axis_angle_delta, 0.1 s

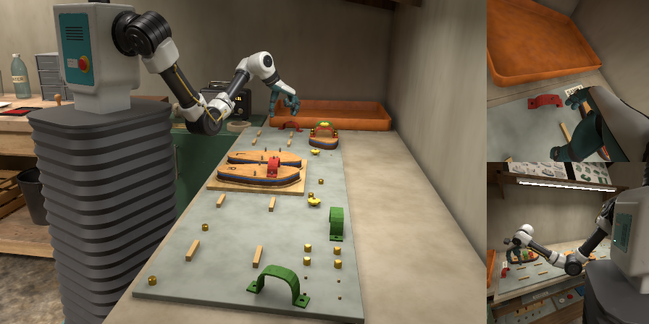R 551 -313 94, 0 0 -100, 86 -51 0, 77, tips 15 1 124, 24 93 126, 7 92 125, -10 40 66, -22 39 60. Base. Camera -787 -1078 429, 77 55 -33, 58 -82 -1

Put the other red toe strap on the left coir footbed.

position: 1.3 0.0 -0.4; rotation: -0.04 -0.02 -1.00 10.0; thumb: 0.0 0.0 0.0; index: 0.0 0.0 0.0; middle: 0.0 0.0 0.0; ring: 0.0 0.0 -0.1; little: 0.0 0.0 0.0
base: 0.0 0.0 0.0
